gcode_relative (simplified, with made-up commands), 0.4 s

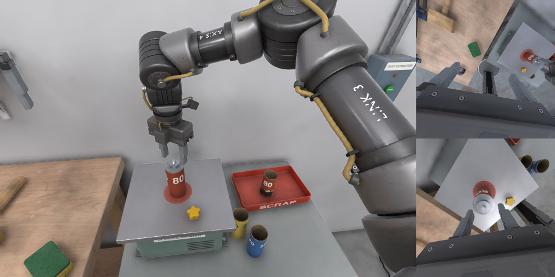R 566 -103 362, 0 0 -100, -77 -64 0, 55. L 569 212 581, 0 0 -100, 0 -100 0, 110. Base. Camera 132 -32 754, 74 -30 -61, -37 -93 0

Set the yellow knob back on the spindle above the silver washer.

T1 G91 G1 X-64.6 Y-10.9 Z-15.3 A0.1 B0.0 C12.7 S55.8
